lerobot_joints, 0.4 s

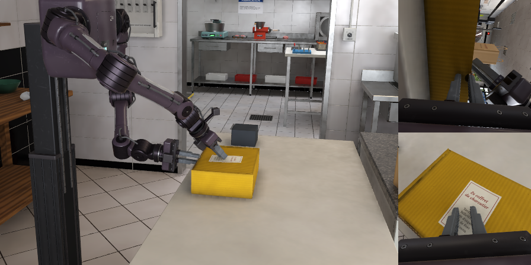R joints 66 33 -104 90 -17 -25 -93, 554 -4 99, 51 43 -74, 65 -76 0, 20. L joints 3 3 -71 65 70 1 -63, 461 -6 75, 100 1 -8, 8 0 100, 13. Torso joints 898. Base. Camera 795 -1591 627, -19 94 -27, 98 20 1
{"right_j1.pos": 66.0, "right_j2.pos": 32.6, "right_j3.pos": -104.3, "right_j4.pos": 90.4, "right_j5.pos": -17.0, "right_j6.pos": -25.1, "right_j7.pos": -93.3, "right_grip.pos": 18, "left_j1.pos": 2.5, "left_j2.pos": 3.0, "left_j3.pos": -71.3, "left_j4.pos": 65.1, "left_j5.pos": 69.9, "left_j6.pos": 1.2, "left_j7.pos": -63.5, "left_grip.pos": 12, "t1.pos": 897.6, "forward.pos": 0.0, "left.pos": 0.0, "turn_left.pos": 0.0}

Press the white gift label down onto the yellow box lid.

{"right_j1.pos": 65.4, "right_j2.pos": 34.4, "right_j3.pos": -104.8, "right_j4.pos": 94.5, "right_j5.pos": -16.8, "right_j6.pos": -27.4, "right_j7.pos": -93.1, "right_grip.pos": 18, "left_j1.pos": 2.6, "left_j2.pos": 3.0, "left_j3.pos": -71.2, "left_j4.pos": 65.1, "left_j5.pos": 69.9, "left_j6.pos": 1.1, "left_j7.pos": -63.5, "left_grip.pos": 12, "t1.pos": 897.5, "forward.pos": -0.1, "left.pos": 0.0, "turn_left.pos": 0.0}
